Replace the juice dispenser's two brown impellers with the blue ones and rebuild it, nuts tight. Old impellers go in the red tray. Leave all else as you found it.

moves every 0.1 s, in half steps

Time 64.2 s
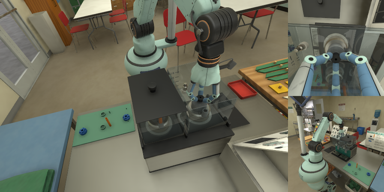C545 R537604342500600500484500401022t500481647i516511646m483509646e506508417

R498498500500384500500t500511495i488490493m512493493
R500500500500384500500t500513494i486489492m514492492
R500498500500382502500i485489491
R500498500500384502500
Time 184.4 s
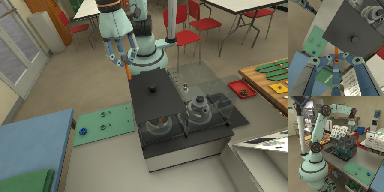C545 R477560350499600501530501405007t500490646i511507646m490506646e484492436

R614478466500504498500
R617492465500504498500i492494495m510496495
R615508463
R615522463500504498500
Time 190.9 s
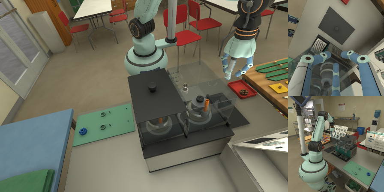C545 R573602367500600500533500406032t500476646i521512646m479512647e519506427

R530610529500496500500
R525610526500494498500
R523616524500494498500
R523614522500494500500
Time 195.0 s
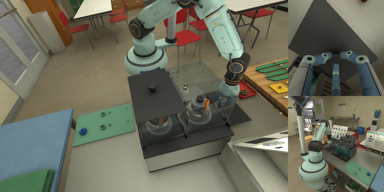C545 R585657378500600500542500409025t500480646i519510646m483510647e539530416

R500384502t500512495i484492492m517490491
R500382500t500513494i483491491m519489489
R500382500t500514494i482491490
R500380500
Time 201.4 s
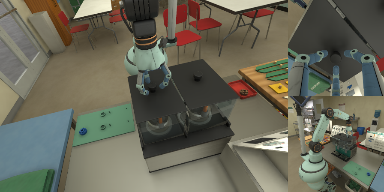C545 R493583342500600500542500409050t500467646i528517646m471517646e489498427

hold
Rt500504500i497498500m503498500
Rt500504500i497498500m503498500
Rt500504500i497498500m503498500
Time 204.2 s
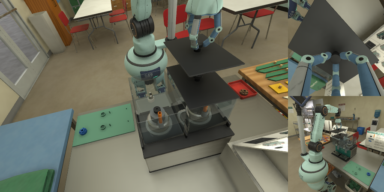C545 R538559361499600500542500409025t500478646i517510645m483509645e498492439

R613504549
R613508547
R613512547
R606520544
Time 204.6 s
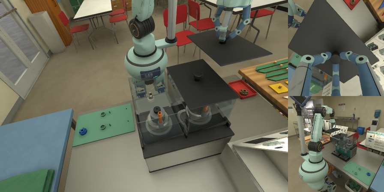C545 R563561372499600500542500409025t500478646i517510645m483509645e506494439

R602532543
R586552536
R567582528
R546604517
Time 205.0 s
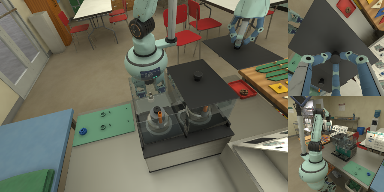C545 R580576379499600500542500409025t500478646i517510645m483509645e515498437

R531614510
R518620507
R509622504
R504622501
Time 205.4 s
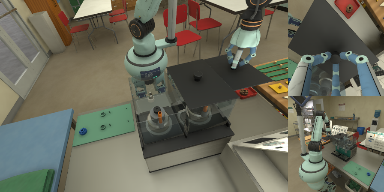C545 R584602381499600500542501409025t500478646i517510645m483509645e522503433

R502622500500500498500
R500620498
R498620498
R498620498
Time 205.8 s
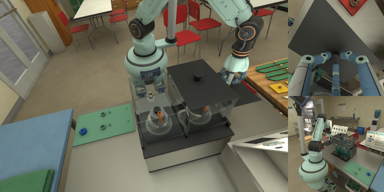C545 R584629381499600500542501409025t500478646i517510645m483509645e529512426

R500620498
R500622500
R500618500
R498606500
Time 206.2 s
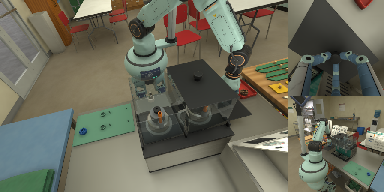C545 R584656381499600500542501409025t500478646i517510645m483509645e538526418

R498582498
R498556498
R500536500
R500518500
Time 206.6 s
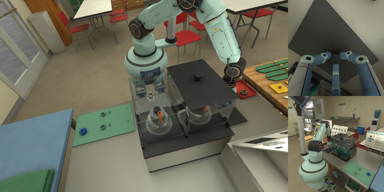C545 R584667381500600500542500409025t500478646i517510645m483509645e542535415

R500506500
Rt500513494i484490491m515493492
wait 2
R500504500t500507497i492495496m508496496
Rt500499500i499500500m500499500
Rt500498500i502501500m498501500
R500500500t500496500i503502500m497502500
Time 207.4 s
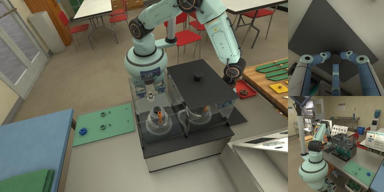C545 R584667381500600500542500409029t500476646i519511646m481510645e542536415

R498480500t500496500i504502500m497502500
R498454500
R496428499500502500500i504502501m496502501
R491408496500504500500t500499501m496502501
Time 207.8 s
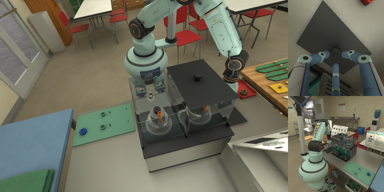C545 R583655380500600500541500409037t500472646i523513646m478512646e539529417

R486394491500504500500m497502501
R483386487500504500500i502501500
R481382487500504500500m499501500
R479380488502506502500t500499500m499501500
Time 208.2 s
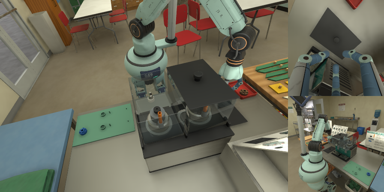C545 R580630378501600499538499407041t500472647i525514646m476514646e529514423

R477382486
R477382484500504502500
R476384482500504500500
R472386481500504500500
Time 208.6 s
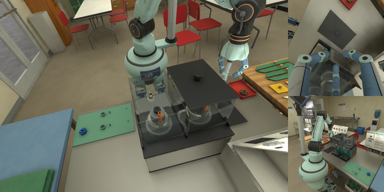C545 R574604374501600499535499406042t500471647i525514646m475514646e519504430

R465388476500504502500
R460390471502504502500
R450402465502504502500
R436416455500504502500
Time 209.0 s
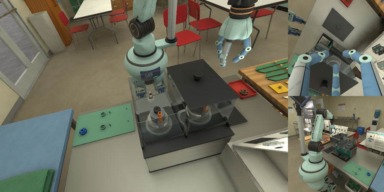C545 R564581367501600500532500405042t500471647i525514646m475514646e511498433

R420440446500504502500
R409464438500504502500
R403484431500504500500
R401496430498506500500
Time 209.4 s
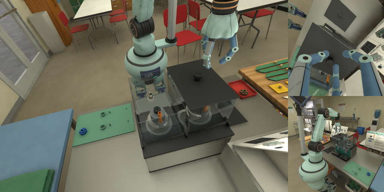C545 R547574356501600500530500405042t500471647i525514646m475514646e504498431

R401504432
R401508432500504502500
R401514432500504502500
R403518431498504502500
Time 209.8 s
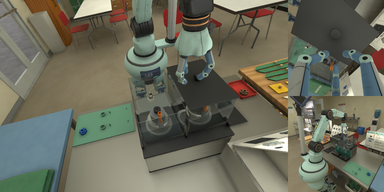C545 R522576339501600501526500403042t500471647i525514646m475514646e499501423

R403522433498504502500
R403528433500504500500
R415536441498504500500
R429544451498504502500
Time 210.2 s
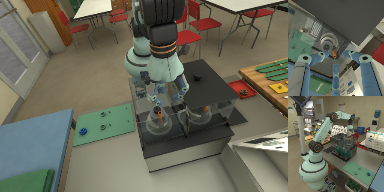C545 R502583325501600500523500403042t500471647i525514646m475514646e493509412

R457546470498504502500
R483542487
R498524498
hold
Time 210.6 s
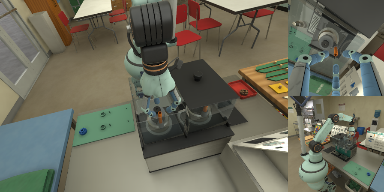C545 R498590322500600500522500402042t500471647i525514646m475514646e491513408

R500500500
hold
R500504500t500505500i496498500m504498500
R500516500
R498530500t500505500i496498500m504498500
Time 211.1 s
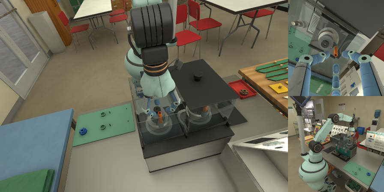C545 R498591322500600500522500402036t500474647i523513646m477513646e491513408

R498534500t500505500i496498500m504498500
R500530498t500504500i496498500m504498500
R500518500t500502499i498499499m502499499
R500506500t500506498i492495497m508495497
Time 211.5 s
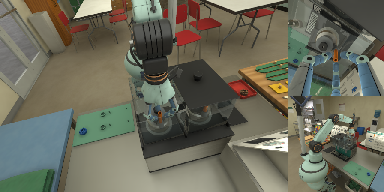C545 R498598322500600500522500402027t500479646i519511646m482511646e491514407

Rt500512495i486492493m514492493
Rt500514494i483490491m517490491
Rt500499502i502501503m498501503
Rt500496502i505503503m495503503
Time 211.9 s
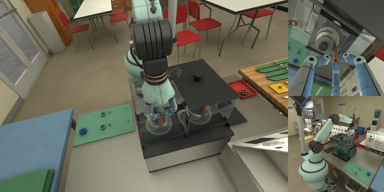C545 R498598322500600500522500402009t500486644i510506643m490506643e491514407

Rt500499500i500500501m500500501
Rt500505498i493496497m507496497
Ri493496497
Rt500496502i504502502m496502502
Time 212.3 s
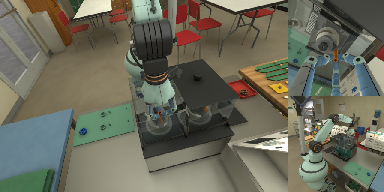C545 R498598322500600500522500402009t500486644i510506644m490506644e491514407

Rt500498501i501500501m499500501
Rt500502499i496498498m504498498
R500496500t500506497i492496496m508496496
R500478500t500505498
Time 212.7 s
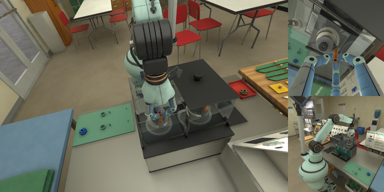C545 R498597322500600500522500402009t500486645i510506644m490505644e491514407

R500456500
R498434502i495497498m505497498
R496420503500498500500
R489404506500496500500
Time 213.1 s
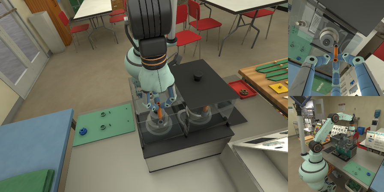C545 R498584322500600499522499403008t500486645i510506645m491505645e491511409

R476394513502496500500m505497497
R456406525502496500500
R438434537500496500500
R418460549500494500500
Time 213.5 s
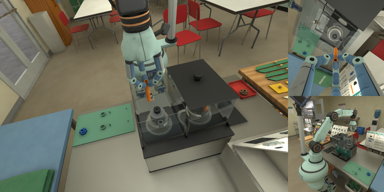C545 R489565327500600499526499403008t500486645i510506645m491505644e487506415

R403480558
R405496555502496500500
R414512549502496502500
R421542546502496502500
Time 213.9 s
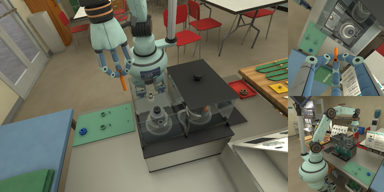C545 R471562338501600500529499404008t500486645i510506645m491505644e481498426

R425568543500494502500
R430584540
R432594540500496500500
R436598537500494500500
